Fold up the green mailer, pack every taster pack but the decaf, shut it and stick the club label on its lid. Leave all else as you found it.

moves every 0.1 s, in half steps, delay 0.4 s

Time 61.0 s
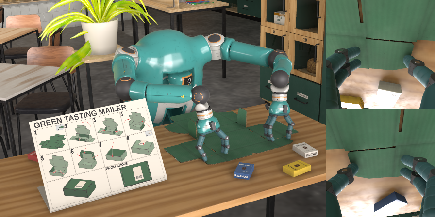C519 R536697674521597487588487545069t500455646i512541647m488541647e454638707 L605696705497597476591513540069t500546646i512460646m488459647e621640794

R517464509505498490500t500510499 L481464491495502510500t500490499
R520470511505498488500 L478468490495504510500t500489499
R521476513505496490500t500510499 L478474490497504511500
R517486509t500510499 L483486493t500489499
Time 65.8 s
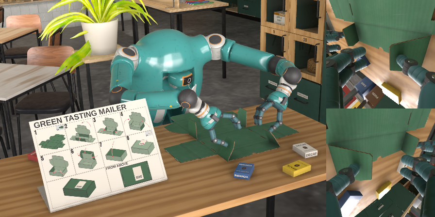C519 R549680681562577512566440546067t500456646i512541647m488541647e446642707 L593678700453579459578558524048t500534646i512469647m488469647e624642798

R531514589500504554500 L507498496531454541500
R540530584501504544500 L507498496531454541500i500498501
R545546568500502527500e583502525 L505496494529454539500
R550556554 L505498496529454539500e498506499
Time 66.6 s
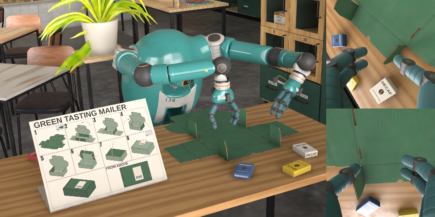C519 R551681702500600500590500543066t500458646i512541647m488541647e478628712 L602671702445578472527549583042t500530645i512471647m488471646e620638791

R500500500 L503498497529454541500
L506498498529454541500
L506500498531454541500
L504500499531454541500e519514536
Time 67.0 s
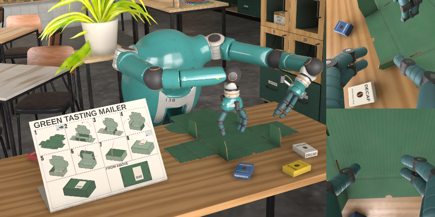C519 R558689707500600500590500543066t500458646i512541647m488541647e483632714 L603670701433567467484531594042t500530645i512471647m488471646e621641793

L504498499529454541500
L501502498529456541500
L497514489527458542500
L491530476525464541500
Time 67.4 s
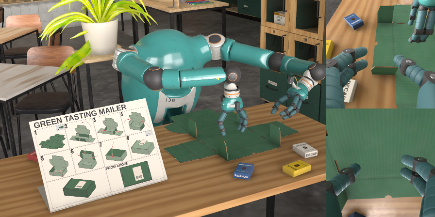C519 R558689707500600500590500543066t500458646i512541647m488541647e483632714 L604669701428554456448500585042t500530645i512471647m488471646e624645799

L483546465517476535500
L482552460507486525500
L486534473502494514500
L495512491
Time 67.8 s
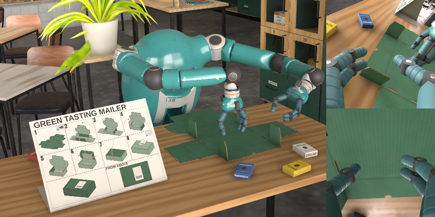C519 R557689707500600500590500543066t500458646i512541647m488541647e483632714 L603671699430542443429465561042t500530645i512471647m488471646e625650804

hold
hold
hold
hold
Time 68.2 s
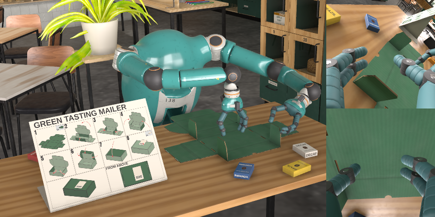C519 R557689707500600500590500543066t500458646i512541647m488541647e483632714 L600679692429534439431450552042t500530645i512471647m488471646e621656800

hold
L502500499
hold
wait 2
R501522502 L491514498498500501500
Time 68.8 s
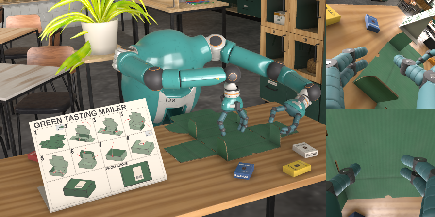C519 R557689707500600500590500543066t500458646i512541647m488541647e483632714 L600679692429534439431450553042t500530645i512471647m488471646e622656800

R501542502 L482528495499500502500
R501546502 L479534494497500505500
R502538499 L482528495
R500532500 L489518499
R500526500 L496504499498500501500
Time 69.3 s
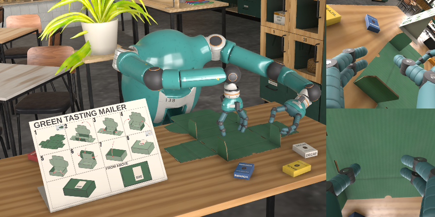C519 R557692708500600500590500543066t500458646i512541647m488541647e483635714 L599681692429534439431450553042t500530645i512471647m488471646e621658800

R498518501 L500500500
hold
R498518501
hold
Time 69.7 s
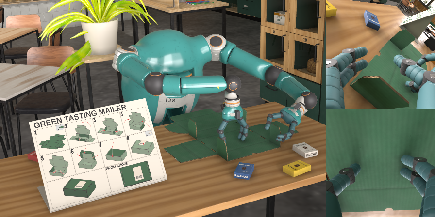C519 R558699708501600500590500543066t500458645i512541647m488541647e483638715 L596685691428531438432450554042t500530645i512471647m488471646e619661800

L501500502
Rm500501500 L495500510
L491498519e517496528
Rt500501501 L489486526499500502500
Rm500502501 L489474526
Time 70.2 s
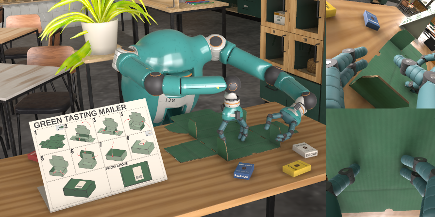C519 R558699708501600500590499543066t500457645i512541646m488540646e483638715 L596685691428531438432450554042t500530645i512471647m488471646e619661800

L485470532496506501500
L484470536492510500500m500504500
L481472541490514501500m500506500
Rt500501500 L480476546489516503500m500507500
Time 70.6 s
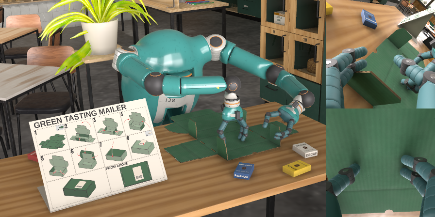C519 R558699708501600500590500543066t500457645i512541646m488541646e483638715 L594683696428530438433450554044t500530645i512471647m488468646e623660806

L479480548490516503500m500508500
L479486548492514502500m500509500
L480494546492512502500m500509500
L484504543491512505500m500508499e499524530
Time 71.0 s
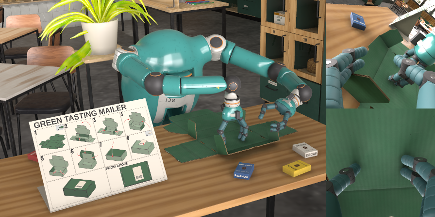C519 R558699708500600500590500544066t500458646i512541646m488541647e483638715 L591677703423526441437454562045t500530645i512471647m488465647e626660813

L487510539490514503500e494528523
Rt500502501 L488514537490514503500
Rm500501500 L488516531492514502500
L491518526492512502500m500502500
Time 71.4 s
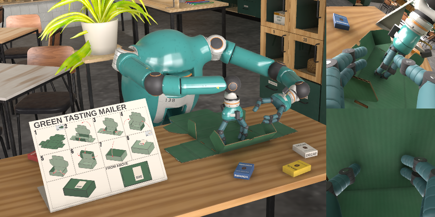C519 R558699708501600500590499544066t500458645i512541646m488541647e483638715 L587673713418521447444458571042t500530645i512471647m488471647e627663819

L494518521492510502500m500501500
L496520516494508502500m500499500
Ri500500501 L498520509m500498500
Rt500501500 L499522502m500496500
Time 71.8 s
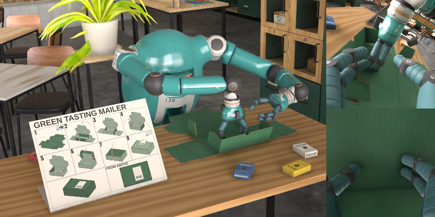C519 R558699708500600500590500543066t500458646i512541647m488541647e483638715 L584675721413517454451464579040t500530645i512471647m488475646e626667822

Lm500494500
Lm500492501
Rm500499500 Lm500489501
Lm500487502
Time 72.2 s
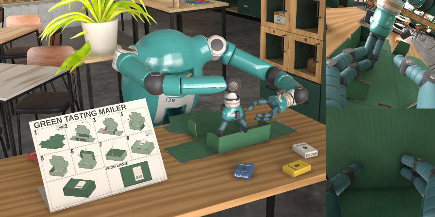C519 R558699708500600500590500543066t500458646i512541647m488542647e484638715 L583677724411514457455467583039t500530645i512471647m488477646e625669823

L503516495m500486502
L505520494m500485502
L505524496m500485501
Rt500501500 L503526497m500483501
Lm500482501
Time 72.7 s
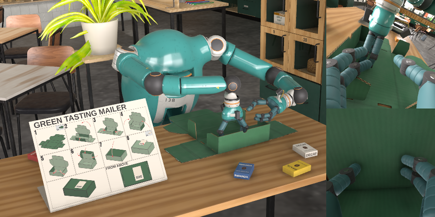C519 R558699708501600500590500543066t500458646i512541647m488541647e483638715 L583677724411514457455468583039t500530645i512471647m488477646e625669823

L505522494m500482501
Lm500482501
Lm500482501
Ri500499500 Lm500481501
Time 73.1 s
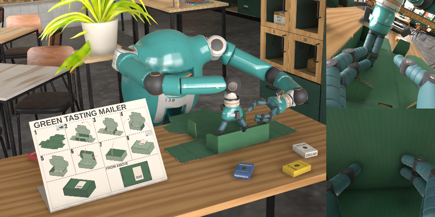C519 R558699708501600500590499543066t500458645i512541647m488541647e483638715 L583678724411514457455468583040t500530645i512471647m488475646e625669823

R498514499t500505500i500496500m500496500
R490486501t500512500i500488500m500488500 L505526494m500480500
R479452506t500512500
R469422509498500499500t500512500i500488500m500488500e465452481 L505526496
R457420517493500498500t500505499i500496499m500496499 Lm500479500
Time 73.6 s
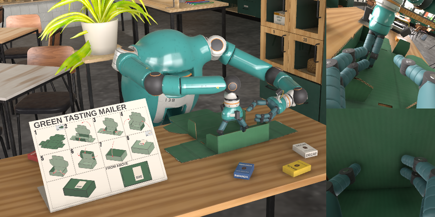C519 R558699708501600500590499543066t500458645i512542647m488541647e483638715 L583678724411514457455469583041t500530645i512471647m488473647e625669823

R439428525488500495500t500516496i500488497m500488497 Lm500479500
R422442532483500493500t500502500i500498500m500498500 Lm500479500
R413454539481500491500t500509498i500492499m500492499 L505528494
R413468543481500491500t500494502i500502501m500502501 Lm500478500
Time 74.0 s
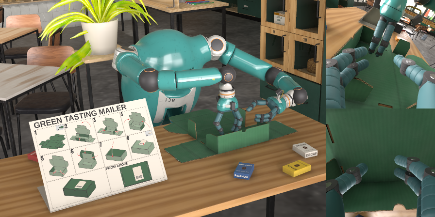C519 R551685711502600497590500543039t500472645i512529647m488528647e476630711 L583678724411514457455469584041t500530645i512471647m488473647e625669823

R419492543483500493500i500501501m500502501
R428512545488500493500t500494502e445494498
R437526542491500497500e456500499
R448528535493502498500 Lm500478500
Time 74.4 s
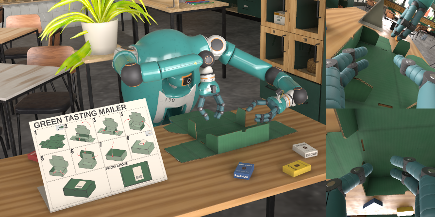C519 R533675719509598483590500544025t500480644i512522646m488522645e457624707 L583678724411514457455469584042t500530645i512471647m488472647e625669823

R468518520 Lm500477500
R491508505500500500500
Lm500478499
Lm500478499
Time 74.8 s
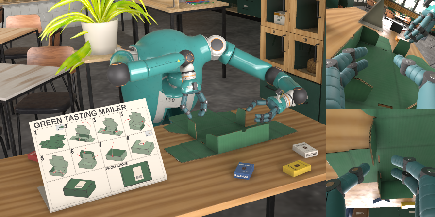C519 R519678728513596474590500543034t500474646i512525647m488525647e447624706 L583678724411514457455469584042t500530645i512471647m488472647e625669823

R503502497
hold
R505502494
R507504494
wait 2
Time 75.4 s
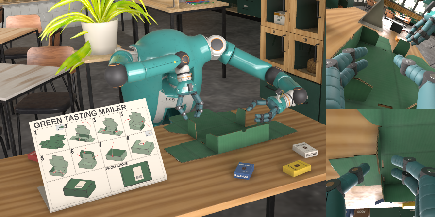C519 R517679729513596474590500543034t500474646i512525647m488525647e446625706 L582678724411514457455469584042t500530645i512471647m488471647e625669823

Lm500478499
hold
R502512493t500505500i500495500m500495500
R504530486
R505542482t500506500i500495500m500495500
R507546481t500505500i500495500m500495500
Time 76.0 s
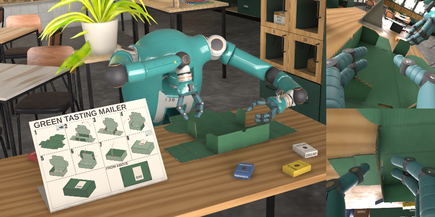C519 R518679729513596474590500543034t500474646i512525647m488525647e446625706 L582678724411514457455469584042t500530645i512471647m488471647e625669823

R506536486t500505500i500495500m500495500
R504520493t500505500i500495500m500495500
Rt500505500i500495500m500495500
Rt500505500i500495500m500495500 L507530496
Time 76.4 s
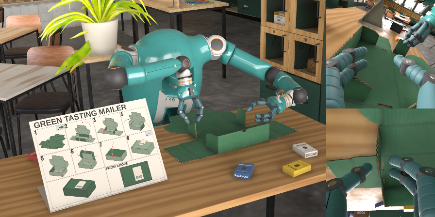C519 R518685727513596474590500543024t500479646i512520647m488520647e445630706 L582678724411514457455469584042t500530645i512471647m488471647e625669823

Rt500505500i500495500m500495500 Lm500478500
Rt500505500i500495500m500495500
Rt500505500i500495500m500495500
Rt500505500i500495500m500495500
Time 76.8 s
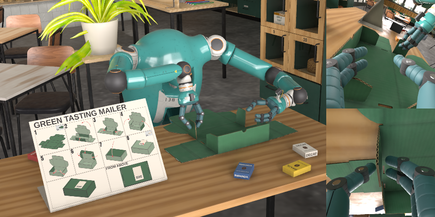C519 R518688726513596474590500543012t500485646i512514647m488514647e445631706 L583678724411514457455470584042t500530645i512471647m488471647e625669823

Rt500505500i500494500m500495500
Rt500506497i500496498m500496498
Rt500515491i500489494m500489494 Lm500479500
Rt500524485i500482490m500482490
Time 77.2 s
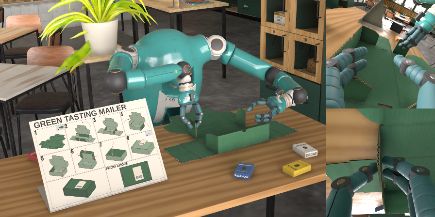C519 R518688726513596474590500543001t500491646i512509647m488509647e445631706 L583678724411514457455470584043t500530645i512471647m488470647e625669823

Rt500524485i500481490m500481490
Rt500524485i500480490m500481490 Lm500480500
hold
R501506496502500501500 Lm500481499
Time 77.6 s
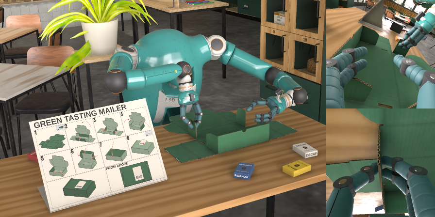C519 R518688726513596474590500543000t500493645i512507646m488507646e445631706 L583678724411514457455470584043t500530645i512471647m488470647e625669823

R503512495505500503500
R504512493513500509500
R508510485525500513500
R511506476532500517500
R512504471534500517500
R513506473537500518500
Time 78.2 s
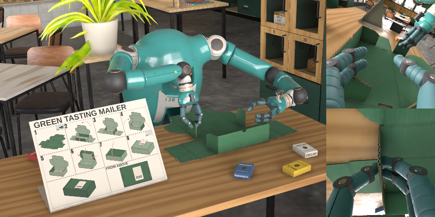C519 R518689726512596476590500543000t500493645i512507646m488507646e445631706 L583678724411514457455470584042t500530645i512471647m488471647e625669823

R513506473539502519500 Lm500483500
R514508471539502519500
R514510469537500518500
R514512469532500515500 Lm500486500
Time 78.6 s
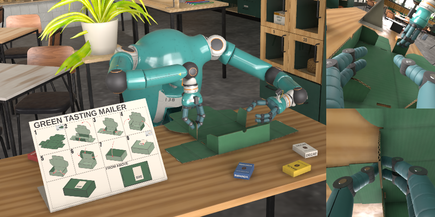C519 R520688723501600498590500544000t500493644i512507647m488507645e448632706 L583678724411514457455470584043t500530645i512471647m488469647e625669823

R514514471527500515500
R515518468522500512500 Lm500488500
R515524468517500509500 Lm500489500
R514528469511502507500t500522487i500480489
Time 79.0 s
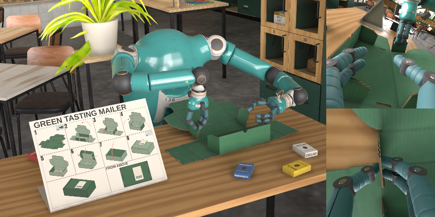C519 R522688718489596525590499544000t500494644i512507647m488507645e456634707 L583678724411515457454470584044t500530645i512471647m488467647e625669823

R512534469506502507500 Lm500490500
R512538469 Lm500491500
R508540472501500502500 Lm500492500
R508538479 Lm500492500
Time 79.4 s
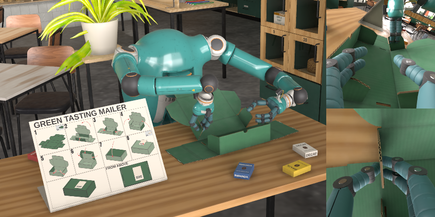C519 R525688714482590539590499544000t500494644i512507646m488508646e464636708 L583678724411514457455470584044t500530645i512471647m488467647e625669823

R506536484e511506503 Lm500492500
R504534486 Lm500492500
R503530489
R502526491 Lm500492501
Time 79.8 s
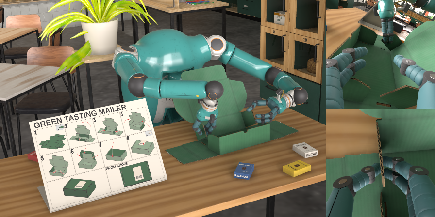C519 R527691708481589542590499543000t500495644i512508646m488509647e469638710 L583678724411514457455470584044t500530645i512471647m488468647e625669823

Lm500492501
Lm500493501
hold
Lm500493500
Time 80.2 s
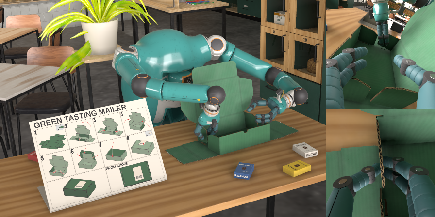C519 R528695706481589542590499543000t500495644i512508645m488509647e471638710 L583678724411514457454470584043t500530645i512471647m488469647e625669823

L502520499
L502506501
L503498497510498505500m500493500
L505494490509496503500m500495500
L506492484509494503500m500497500
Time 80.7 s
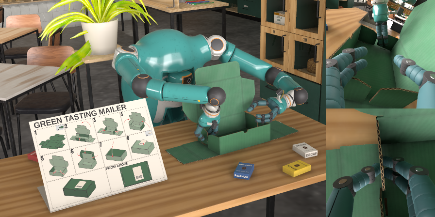C519 R528695706481589542590499543000t500495644i512508645m488509647e471638710 L583678723411515457454470584043t500530645i512471647m488470647e625669823

L506492477511492503500m500499500
L508492472511488503500m500502500
L511492467511486501500m500503500
L512494463513486500500m500504500
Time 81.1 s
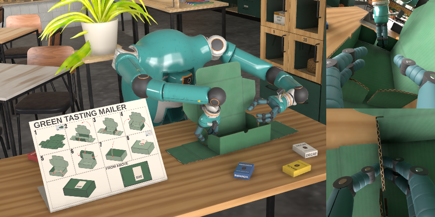C519 R528695706481589542590499543000t500495644i512508645m488509647e471639710 L584676722412516456453466582045t500530645i512471647m488464647e625667822

L513496459514486498500m500505500
R495514504 L513496461512486498500m500505500
R493514511t500522487i500480491m500478489 L512490465508488498500
R487514525 L508490479506492498500
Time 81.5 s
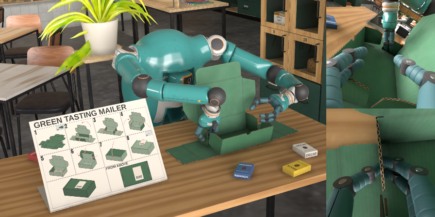C519 R528695706481589542590499543000t500495644i512508645m488509647e471639710 L586674716415519450447460574045t500530645i512471647m488465647e626665820

R478512538 L500494500
R473512550 L491500519
R469512557 L484500536e515494542
R470514559 L476502547e516492552
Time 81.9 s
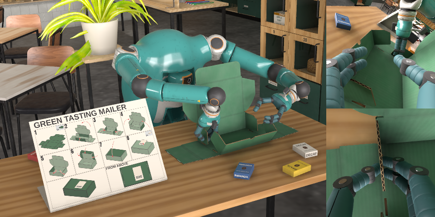C519 R528695707481589542590499543000t500495644i512508645m488509647e469639710 L589672708420523444440455566043t500530645i512471647m488470647e626662816

R471512557 L472502554
R476512547 L472500554
R483512532 L474502552
R487512521 L479502542
